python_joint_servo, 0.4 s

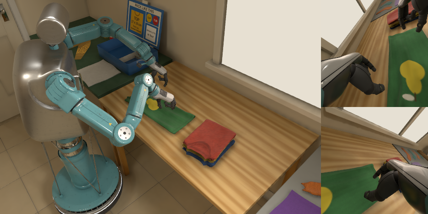R joints 49 33 -41 113 22 -100 77, 546 -199 95, 4 19 -98, 86 -51 -7, 31, tips 15 15 125, 15 78 126, 7 44 74. L joints 103 19 -109 83 76 -44 45, 586 15 96, -12 -4 -99, -86 51 9, 30, tips 15 -16 124, 15 -78 125, 7 -43 74. Torso joints 239. Base. Camera 196 -1210 989, 23 73 -64, 93 -35 -7
right.servo_j([0.863, 0.575, -0.716, 1.975, 0.380, -1.746, 1.349])
right.gripper.move(0.031)
right.move_thumb(0.015, 0.015, 0.125)
right.move_index(0.015, 0.078, 0.126)
right.move_middle(0.007, 0.044, 0.074)
left.servo_j([1.799, 0.328, -1.904, 1.444, 1.328, -0.760, 0.777])
left.gripper.move(0.030)
left.move_thumb(0.015, -0.016, 0.124)
left.move_index(0.015, -0.078, 0.125)
left.move_middle(0.007, -0.043, 0.074)
torso.move(0.239)
base.move(0.000, 0.000, 0.000)

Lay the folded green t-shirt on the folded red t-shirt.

right.servo_j([0.834, 0.458, -0.860, 2.089, 0.151, -1.982, 1.695])
right.gripper.move(0.032)
right.move_index(0.015, 0.079, 0.126)
right.move_middle(0.007, 0.044, 0.073)
left.servo_j([1.702, 0.239, -1.804, 1.251, 1.562, -0.701, 0.284])
left.gripper.move(0.031)
left.move_index(0.015, -0.079, 0.125)
